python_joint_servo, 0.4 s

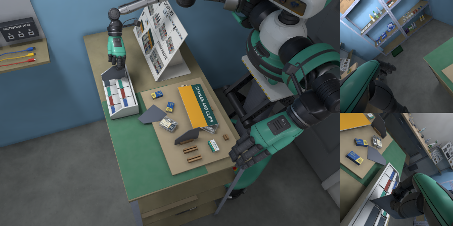R joints 101 32 -114 40 152 -69 -99, 651 -235 1004, 22 6 -97, 2 100 7, 0, tips 15 40 124, 23 53 125, 6 52 125, -10 43 56, -22 42 51. L joints 11 112 24 91 109 -82 10, 432 445 1311, 0 0 -100, -100 0 0, 96, tips 15 12 123, 21 -106 124, 4 -106 125, -13 -107 122, -28 -104 102. Torso joints 293. Base. Camera 756 674 1926, -21 -53 -82, -94 34 3
right.servo_j([1.758, 0.559, -1.993, 0.694, 2.654, -1.210, -1.725])
right.gripper.move(0.000)
right.move_thumb(0.015, 0.040, 0.124)
right.move_index(0.023, 0.053, 0.125)
right.move_middle(0.006, 0.052, 0.125)
right.move_ring(-0.010, 0.043, 0.056)
right.move_little(-0.022, 0.042, 0.051)
left.servo_j([0.194, 1.963, 0.417, 1.582, 1.907, -1.427, 0.171])
left.gripper.move(0.096)
left.move_thumb(0.015, 0.012, 0.123)
left.move_index(0.021, -0.106, 0.124)
left.move_middle(0.004, -0.106, 0.125)
left.move_ring(-0.013, -0.107, 0.122)
left.move_little(-0.028, -0.104, 0.102)
torso.move(0.293)
base.move(0.000, 0.000, 0.000)

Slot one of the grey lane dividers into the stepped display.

right.servo_j([1.711, 0.565, -1.896, 0.682, 2.571, -1.224, -1.719])
right.move_thumb(0.017, 0.054, 0.118)
right.move_index(0.022, 0.045, 0.122)
right.move_middle(0.005, 0.045, 0.121)
right.move_little(-0.022, 0.042, 0.050)
